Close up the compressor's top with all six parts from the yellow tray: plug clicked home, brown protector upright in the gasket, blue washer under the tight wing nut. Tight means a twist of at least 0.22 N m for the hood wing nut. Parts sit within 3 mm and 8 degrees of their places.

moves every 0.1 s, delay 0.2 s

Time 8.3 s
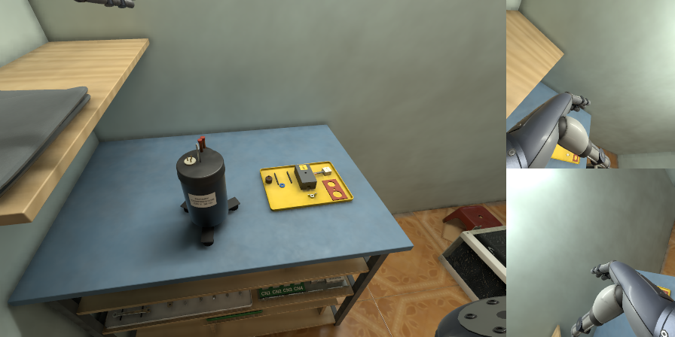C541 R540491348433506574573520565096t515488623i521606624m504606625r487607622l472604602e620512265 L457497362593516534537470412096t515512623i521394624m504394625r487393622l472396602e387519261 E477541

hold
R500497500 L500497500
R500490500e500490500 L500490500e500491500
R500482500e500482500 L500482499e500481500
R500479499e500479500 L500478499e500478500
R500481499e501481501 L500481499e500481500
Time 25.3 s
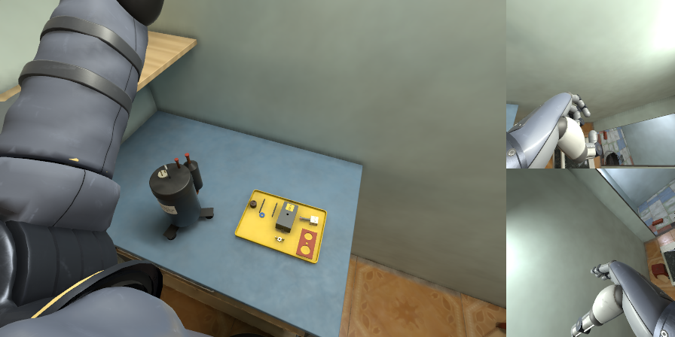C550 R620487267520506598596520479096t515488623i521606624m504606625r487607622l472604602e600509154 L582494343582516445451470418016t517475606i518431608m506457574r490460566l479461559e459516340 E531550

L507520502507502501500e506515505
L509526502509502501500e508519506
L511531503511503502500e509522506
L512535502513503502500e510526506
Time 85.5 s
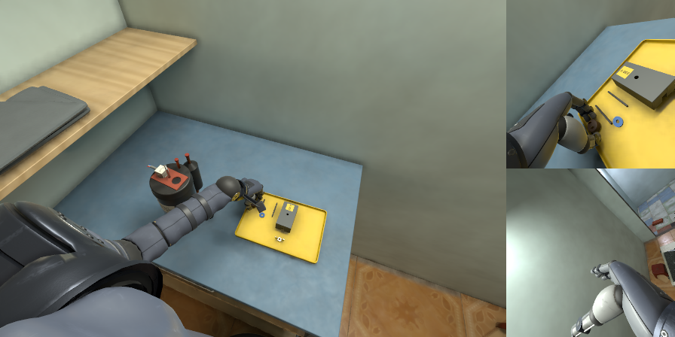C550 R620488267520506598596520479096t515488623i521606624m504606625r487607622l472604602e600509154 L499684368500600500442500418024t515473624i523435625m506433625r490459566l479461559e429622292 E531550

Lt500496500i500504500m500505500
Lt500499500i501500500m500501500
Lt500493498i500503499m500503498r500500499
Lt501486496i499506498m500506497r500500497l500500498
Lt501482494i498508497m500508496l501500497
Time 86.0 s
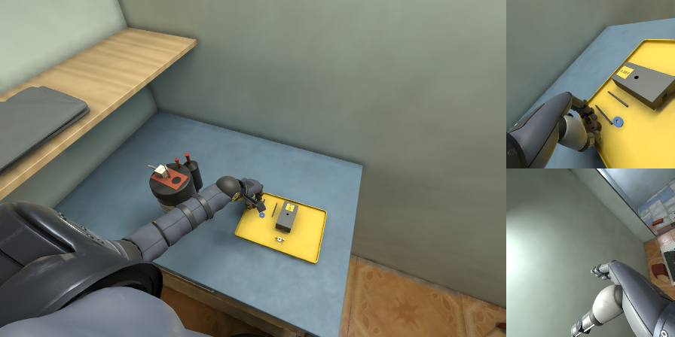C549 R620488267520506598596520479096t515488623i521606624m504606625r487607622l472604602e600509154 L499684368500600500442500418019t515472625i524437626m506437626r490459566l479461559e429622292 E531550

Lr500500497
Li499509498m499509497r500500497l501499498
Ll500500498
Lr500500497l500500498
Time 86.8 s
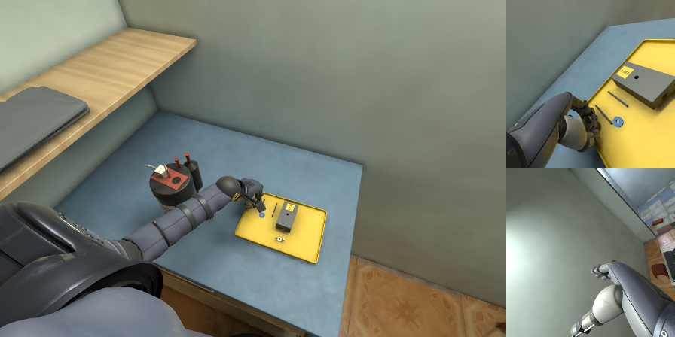C549 R620488267520506598596520479096t515488623i521606624m504606625r487607622l472604602e600509154 L499684368500600500442500418016t515469624i524438626m506437625r491460560l479460554e429622292 E531550

L500485500r499499498l500499498
L499477500
L499469500
L493461499501500499500r500498499
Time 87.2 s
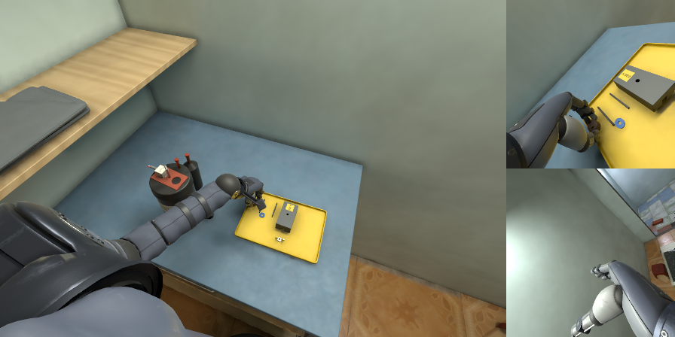C550 R620488267520506598596520479096t515488623i521606624m504606625r487607622l472604602e600509154 L499681368500600500442500418016t515469624i523438625m506438625r490459558l479459552e428621293 E531550

L483455498504501499500
L474451497506502498500
L468449495508502498500
L466447494509503498500
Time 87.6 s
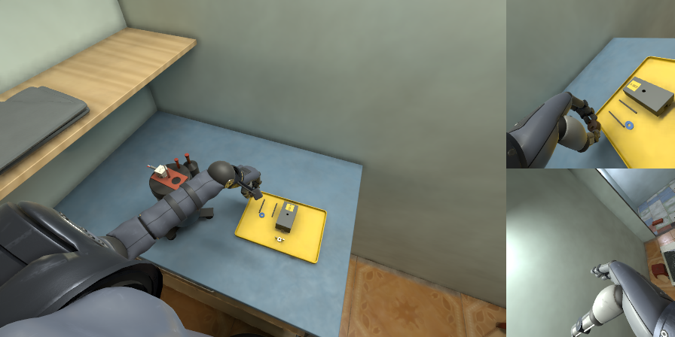C550 R620488267520506598596520479096t515488623i521606624m504606625r487607622l472604602e600509154 L493661367501600504442504419016t515469624i523438625m506438625r490457556l478459551e416616292 E531550

L466447492510505498500
L466448491508507500500
L467449489506509502500e457459494
L469453488502511504500e461454497
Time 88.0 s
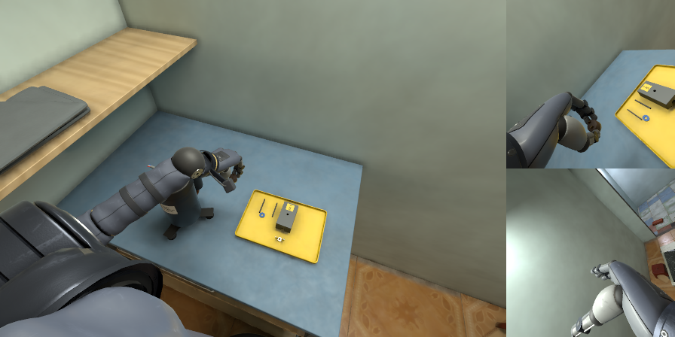C550 R620487267520506598596520479096t515488623i521606624m504606625r487607622l472604602e601509154 L479638365505598518437517424016t515469624i523438625m506438625r490457556l478459551e397603288 E531550

L469460489497513505500e467452500
L469467490494514505500e475458499
L468473491492515505500e483470497
L463480493489517504500e490482496
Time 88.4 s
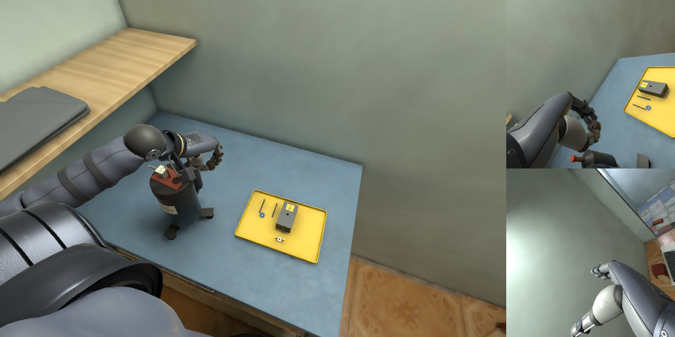C549 R620488267520506598596520479096t515488623i521606624m504606625r487607622l472604602e601509154 L465619360503598519424514436016t515469624i523438625m506438625r490457556l478459551e382585287 E531550

L456485493488521503500
L461496494490520502500
L474513497494514501500
L487523500497508500500
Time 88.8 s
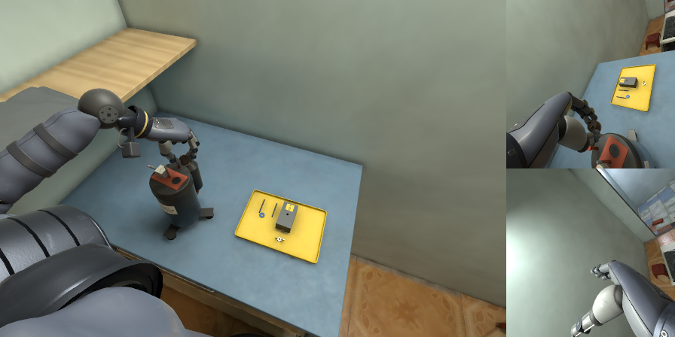C549 R620488267520506598596520479096t515488623i521606624m504606625r487607622l472604602e601509154 L449611355500600504409502459016t515469624i523438625m506438625r490457556l478459551e379580284 E531550

L495524500
L499519500
L500515500
L500509500
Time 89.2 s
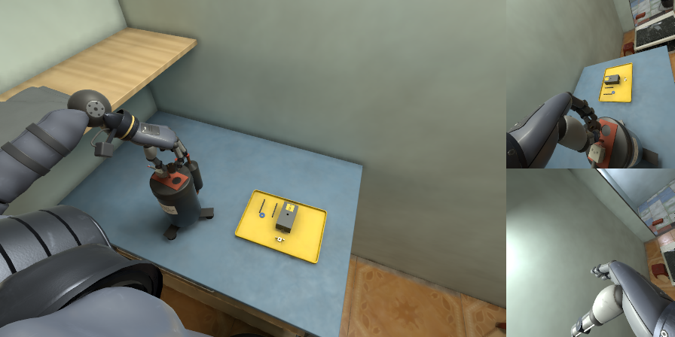C550 R620488267520506598596520479096t515488623i521606624m504606625r487607622l472604602e601509154 L444620355500600500405500468016t515469624i523438625m506438625r490457556l478459551e380582283 E531550

L500504500
L500501500500500500500
hold
L500499500
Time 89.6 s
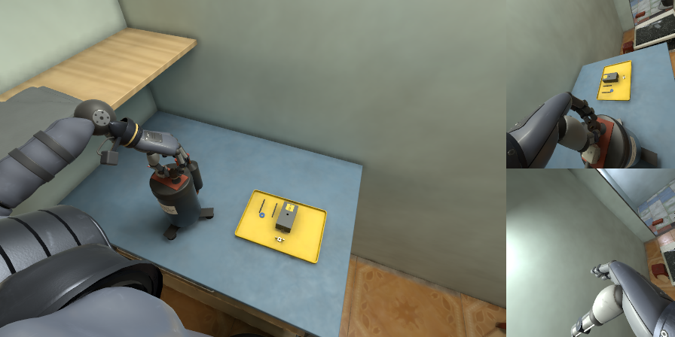C549 R620488267520506598596520479096t515488623i521606624m504606625r487607622l472604602e601509154 L444623355500600500405500468016t515469624i523438625m506438625r490457556l478459551e380582283 E531550

hold
hold
L500499500
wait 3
L500502500499500499500
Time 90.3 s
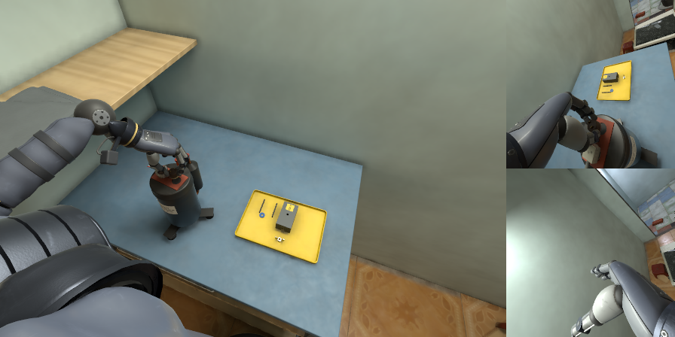C550 R620488267520506598596520479096t515488623i521606624m504606625r487607622l472604602e601509154 L444623355500600500405500468016t515469624i523438625m506438625r490457556l478459551e380582283 E531550

L500504500498500499500
L500507500
L500509500t500484495i499509497
L500509500
L500507500
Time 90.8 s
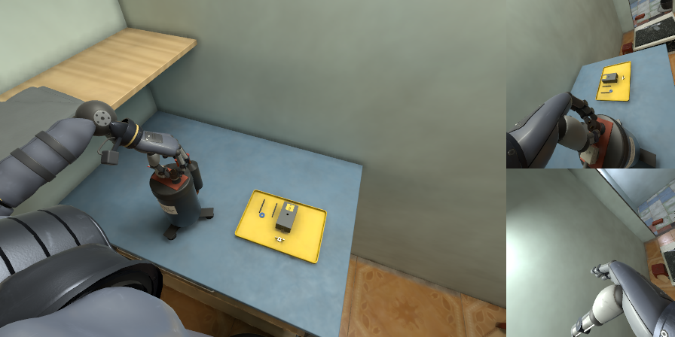C550 R620488267520506598596520479096t515488623i521606624m504606625r487607622l472604602e601509154 L444625355501600498405500468016t515469624i523438625m506438625r490457556l478459551e380582283 E531550

L500505500
L500503500
L500502500
hold
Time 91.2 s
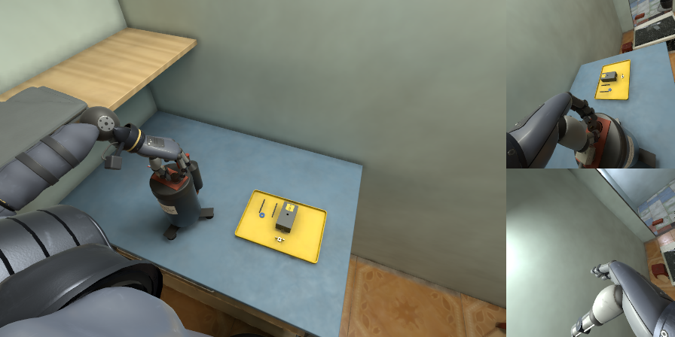C550 R620488267520506598596520479096t515488623i521606624m504606625r487607622l472604602e601509154 L444628355501600498405500468016t515469624i524439625m506438625r490457556l478459551e380583283 E531550

L501500500
L501500501
L501501501
L500502500
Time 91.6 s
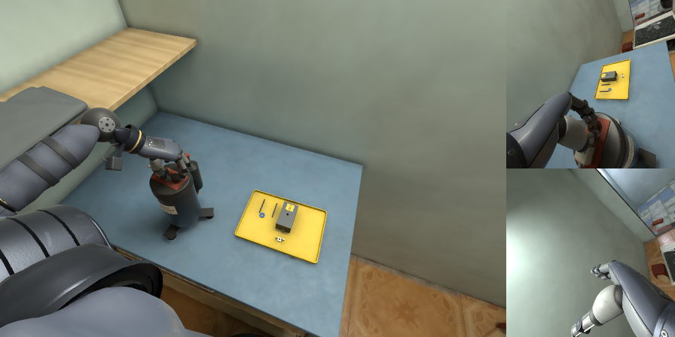C550 R620488267520506598596520479096t515488623i521606624m504606625r487607622l472604602e601509154 L444629355501600498405500468016t515469624i524439625m506438625r490457556l478459551e380583283 E531550

hold
hold
Lt501488497i499506498m500507497
Lt500496499i500502499m500502499
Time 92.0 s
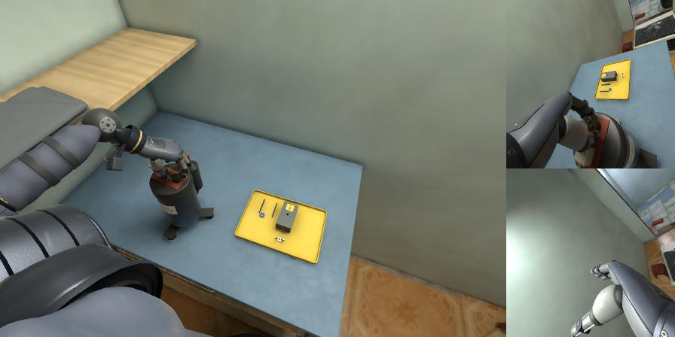C549 R620488267520506598596520479096t515488623i521606624m504606625r487607622l472604602e601509154 L444629355501600498405500468016t515469624i524439625m506438625r490457556l478459551e380583283 E531550

Lt500501500i500499500m500499500
Lt500502500i500498500m500498500
Lt500503500i500497500m500497500
Lt500504500i500496500m500496500
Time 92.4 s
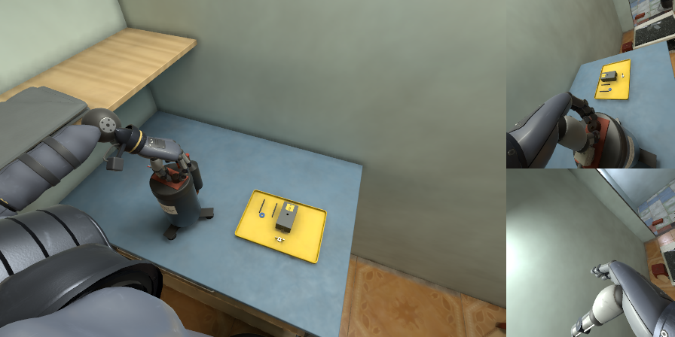C549 R620488267520506598596520479096t515488623i521606624m504606625r487607622l472604602e601509154 L444629355501600498405500468021t515472624i524437625m506436625r490457556l478459551e380583283 E531550

Lm500496500
Li500497500m500497500r500501502l500500502
Li500498500r500502506l500501503
Li500498500r500501505l501502506
Lr500501503
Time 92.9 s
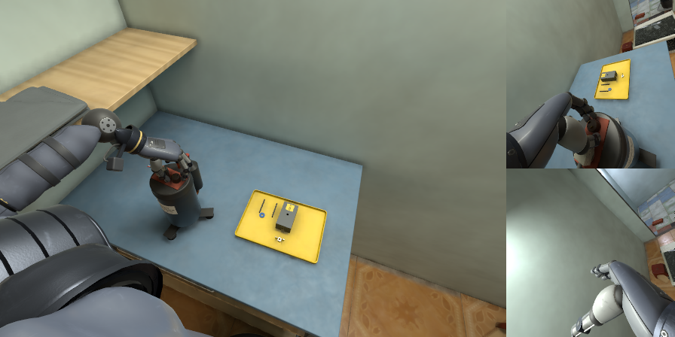C550 R620488267520506598596520479096t515488623i521606624m504606625r487607622l472604602e601509154 L444629355501600498405500468028t514475624i524433625m506431625r490458557l478459552e381583283 E531550

Lr500500502l500500503
Lr500500502l500500502
Lr500500503l500500502
hold
Lr500500502
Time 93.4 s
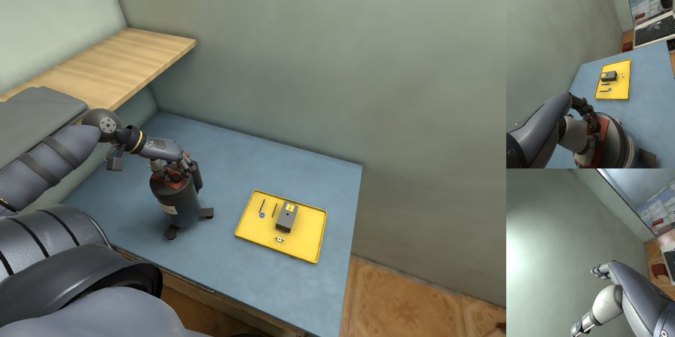C550 R620488267520506598596520479096t515488623i521606624m504606625r487607622l472604602e601509154 L444629355501600498405500468029t514475624i524431625m506431625r490459564l478460559e381583283 E531550

hold
Lr500501501
L501501500r500501501l500501501
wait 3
L500487500t501509500i500491500m500491500e497494501
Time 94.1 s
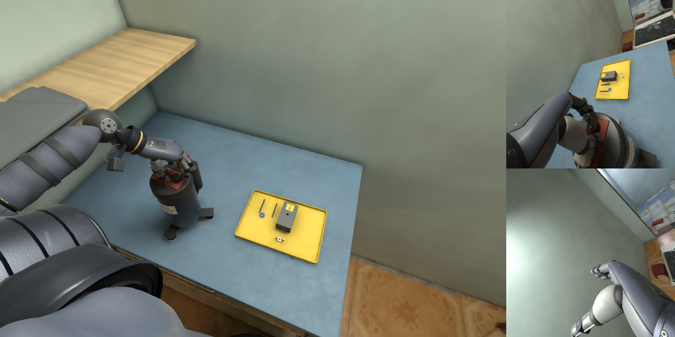C550 R620488267520506598596520479096t515488623i521606624m504606625r487607622l472604602e601509154 L444630355501600498405500468029t514475624i524431625m506431625r490460566l478461560e381583283 E531550

L500474500500499500500t501517500i500483500m500483500
L500465500501492500500t500517500i500483500m500483500
L502463501502484499500
L507471505503475499500t500505500
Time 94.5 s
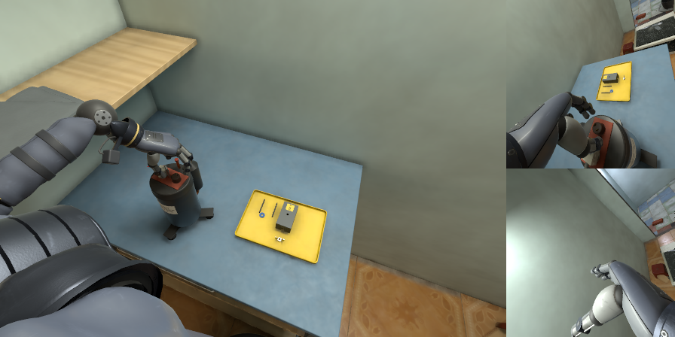C550 R620488267520506598596520479096t515488623i521606624m504606625r487607622l472604602e601509154 L444622355501600498406500466051t515486624i524420625m506420626r490460566l478461560e380581284 E531550

L513483510505468499500
L519493514507467498500
L523500515509469497500
L525505514509471496500
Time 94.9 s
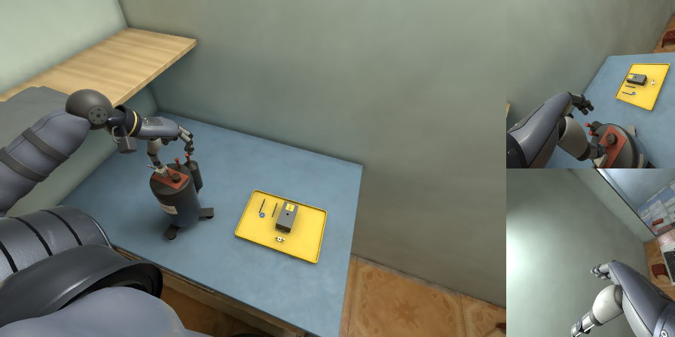C549 R620487267520506598596520479096t515488623i521606624m504606625r487607622l472604602e601509154 L448611359502600505427505432066t515494624i524413625m506413625r490460566l478461560e379582281 E531550

L526507512509474495500
L526509510509476494500
L525511508509478494500
L525512506508479493500
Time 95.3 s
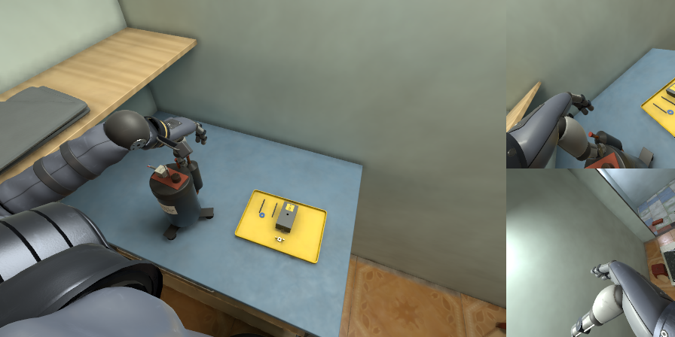C550 R620488267520506598596520479096t515488623i521606624m504606625r487607622l472604602e600509154 L460614365503598521465521409066t515494624i524413625m506413625r490460566l478461560e385589288 E531550

L527513503507479491500
L531517500506476489500
L536521498504474487500
L541525493501473486500
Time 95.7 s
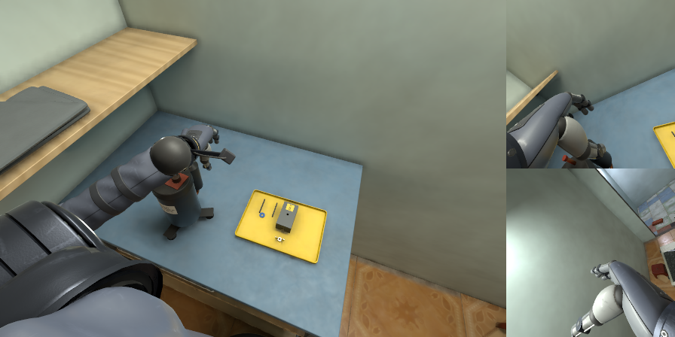C550 R620487267520506598596520479096t515488623i521606624m504606625r487607622l472604602e601509154 L473620367507594532501532405066t515494624i524413625m506413625r490460566l478461560e403609289 E531550

L544528488498472485500
L546531483495472486500e575529483
L548535480491472487500e568517491
L547538479489473490500e563508497
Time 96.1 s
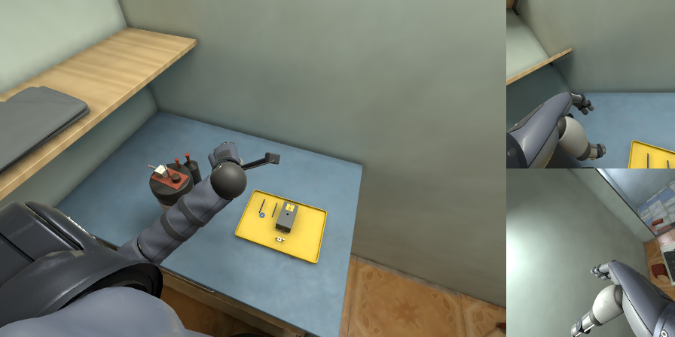C550 R620488267520506598596520479096t515488623i521606624m504606625r487607622l472604602e600509154 L492633362514593534546524415066t515494624i524413625m506413625r490460566l478461560e435627282 E531550

L546540479487475494500e564503495
L545542480487476497500e564498494
L544544483489477499500e555492505
L539543488491478500500e543487518
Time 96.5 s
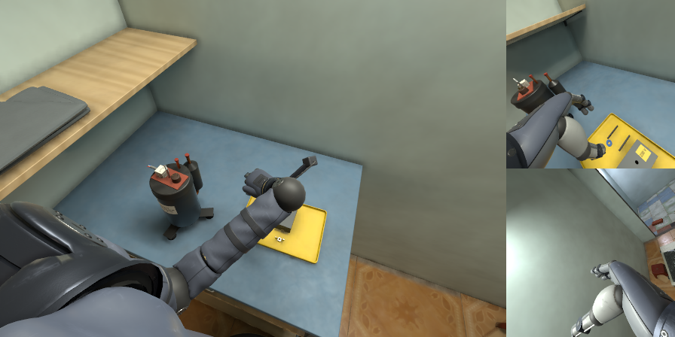C550 R620488267520506598596520479096t515488623i521606624m504606625r487607622l472604602e601509154 L512650353513597523578505437066t515494624i524413625m506413625r490460566l478461560e463628280 E531550

L531540493494480501500e534485523
L516535497496487500500e518489518
L503528499e502496511
L498516500499499499500e497500505
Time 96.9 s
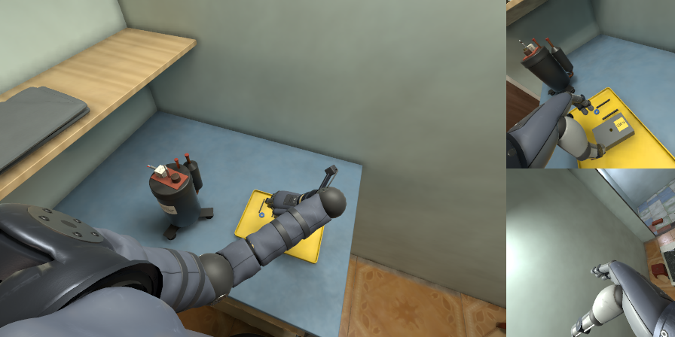C550 R620488267520506598596521479096t515488623i521606624m504606625r487607622l472604602e600509154 L525668349506598517592501461066t515494624i524413625m506413625r490460566l478461560e478623288 E531550

Le498500502
L499500499500500500500
hold
L500501500
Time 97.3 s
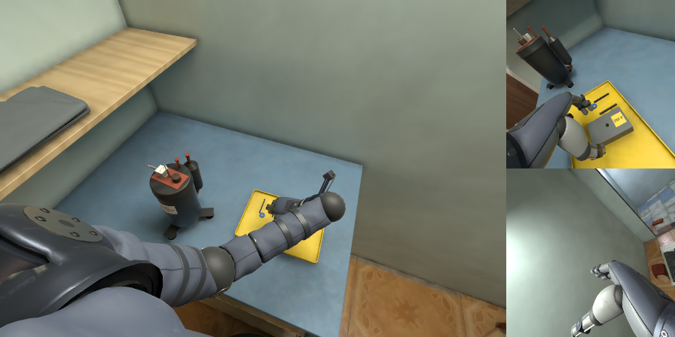C549 R620488267520506598596520479096t515488623i521606624m504606625r487607622l472604602e601509154 L525672349507598516592500462066t515494624i524413625m506413625r490460566l478461560e478623289 E531550

L500505500
L500509500e498500505
L500514500e496499508
L499517500e496498509
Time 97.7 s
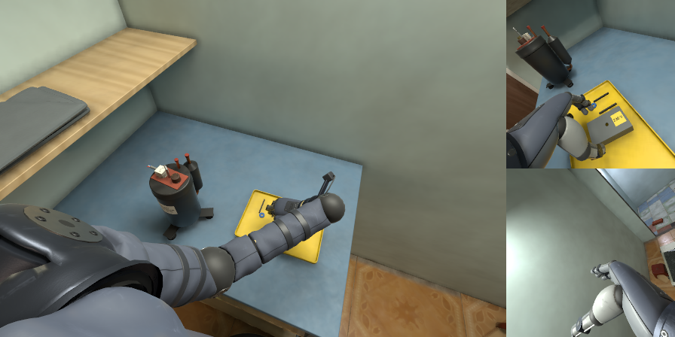C549 R620488267520506598596520479096t515488623i521606624m504606625r487607622l472604602e600509154 L525674349507598516592500462066t515494624i524413625m506413625r490460566l478461560e477622290 E531550

L500514500e497497507
L500510501e499498505
L500507500e500499502
L500505499
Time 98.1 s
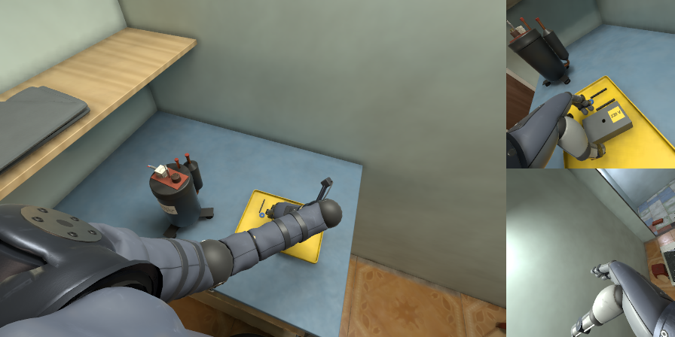C550 R620488267520506598596520479096t515488623i521606624m504606625r487607622l472604602e600509154 L525680349507598516592500462066t515494624i524413625m506413625r490460566l478461560e476621293 E531550

L500503500
L500502500
hold
hold
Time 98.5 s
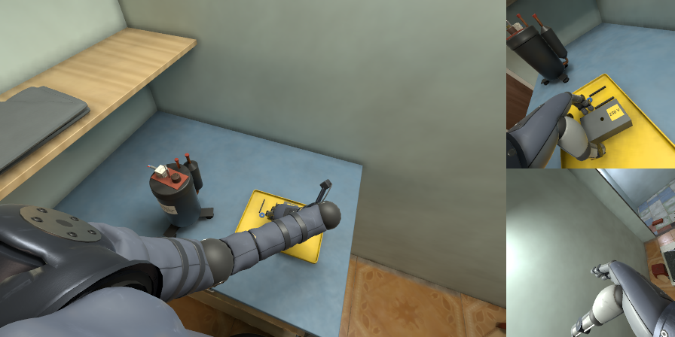C549 R620488267520506598596520479096t515488623i521606624m504606625r487607622l472604602e600509154 L525682349507598516592500462066t515494624i524413625m506413625r490460566l478461560e476621293 E531550

hold
Lt500494500i500506500m500505500
hold
Lm500505500
Lt500496500i500505500m500505500
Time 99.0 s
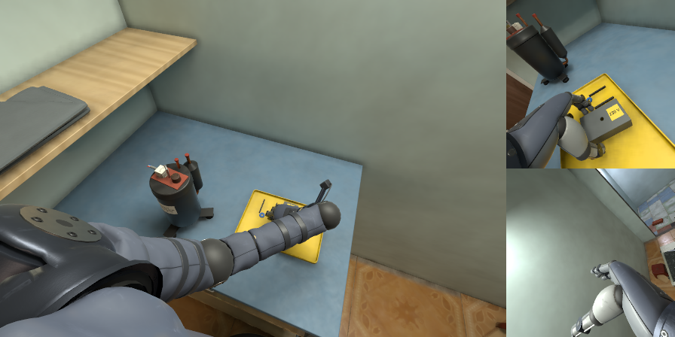C549 R620488267520506598596520479096t515488623i521606624m504606625r487607622l472604602e600509154 L525682349507598516592500462058t515490624i524417625m506416625r490460566l478461560e476621293 E531550

Lt500496500i500505500m500505500
Lt500496500i500505500m500505500
Lt500496500i500501500m501505500
Lt500501500m501501500
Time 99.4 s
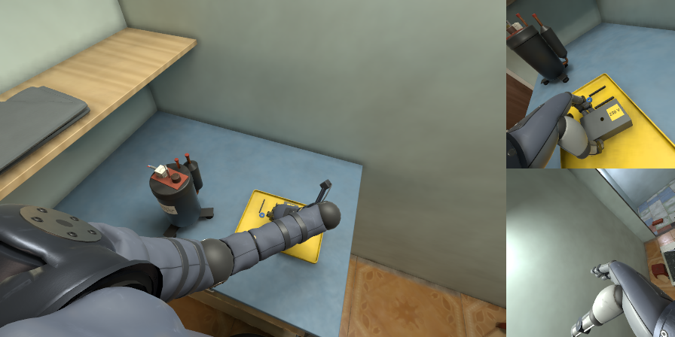C550 R620488267520506598596520479096t515488623i521606624m504606625r487607622l472604602e600509154 L525682349507598516592500462050t515487625i524422625m506422626r490460566l478461560e476621293 E531550

Lt500492499i499503500m500503499r500500499l501499499
Lt501484498i499508499m500506498r500500497l501500497
Lt501478496i499510498m499509497
Lt501480497m500510498r500500497l501500497
Lt501479496i499511498m500511497r500500497l501500497
Li499511499
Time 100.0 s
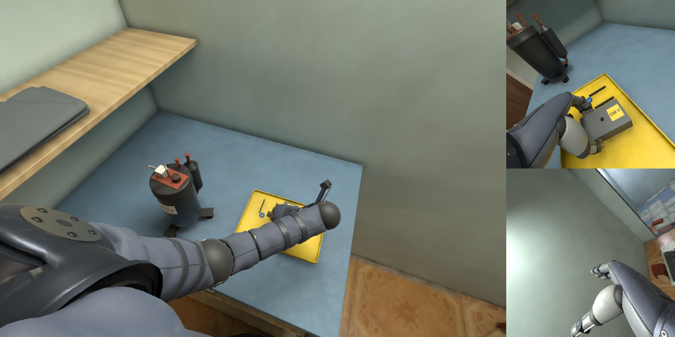C550 R620488267520506598596520479096t515488623i521606624m504606625r487607622l472604602e600509154 L525682349507598516592500462047t515485624i524423625m506423625r490460564l479461558e476621293 E531550

Lr500500497l500500498
Lr500500497l500500498
hold
L500499500t502479496r500499498l500499498
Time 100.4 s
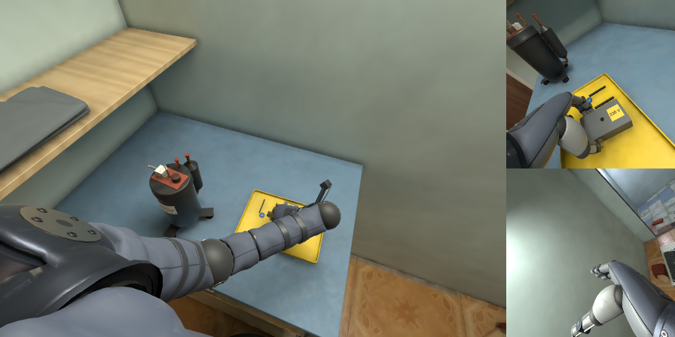C550 R620488267520506598596520479096t515488623i521606624m504606625r487607622l472604602e600509154 L525682349507598516592500462047t515485624i524423625m507423625r490460560l479461554e476621293 E531550

L500496500
L500490500500501500500
L500484500r499499499l500499499
L499485500500508500500
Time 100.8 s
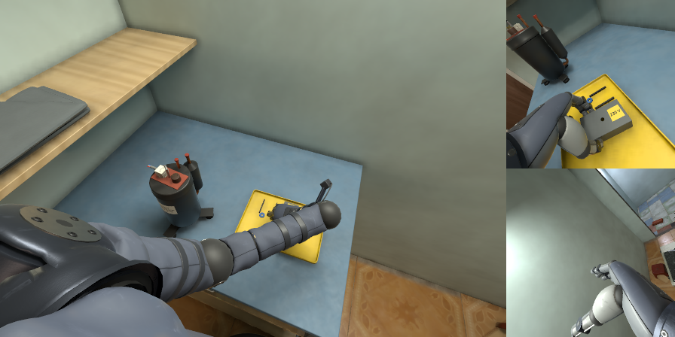C550 R620488267520506598596520479096t515488623i521606624m504606625r487607622l472604602e600509154 L525680349507598516592500462047t515485624i524423625m507423625r491460558l479460552e476621293 E531550

L498490501500520500500
L494491502500529500500r500499499l500499499
L490488503501532499500e452504510
L483482504502532499500e444499513
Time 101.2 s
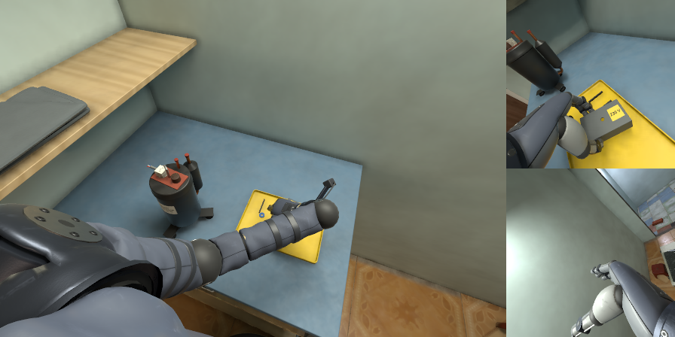C549 R620488267520506598596521479096t515488623i521606624m504606625r487607622l472604602e600509154 L525675349510598514583500444047t515485624i524423625m507423625r490459557l478459552e470623293 E531550

L475475506504531500500r500498499e437493514
L468468510506530500500e432486516
L461461512507529501500e427476518
L457456513508526503500e428467517
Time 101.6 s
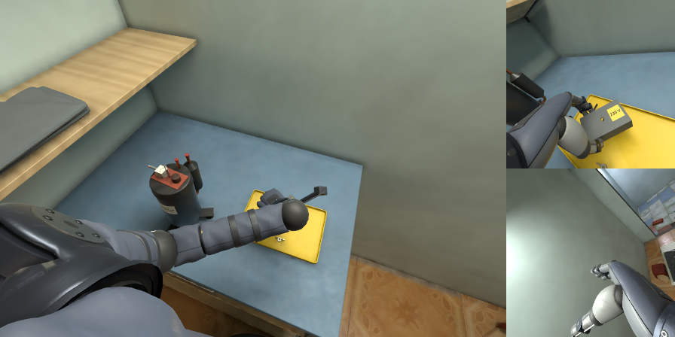C550 R620488267520506598596520479096t515488623i521606624m504606625r487607622l472604602e600509154 L515664352517598513542505409047t515485624i524423625m507423625r490457556l478458551e439621300 E531550

L456454514509523504500e433459516
L456454514508519505500e438452514
L456454513506516505500e443444512
L457456512504514505500e448437509
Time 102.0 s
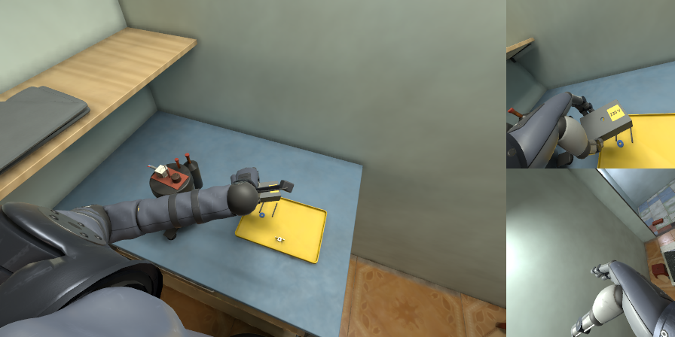C550 R620487267520506598596520479096t515488623i521606624m504606625r487607622l472604602e601509154 L496644358517597519507518402047t515485624i524423625m507423625r490457556l478458551e410603307 E531550

L459460510502512505500e454431506
L463464508500510504500e463427504
L467469506499509504500e472423502
L471474504498507503500
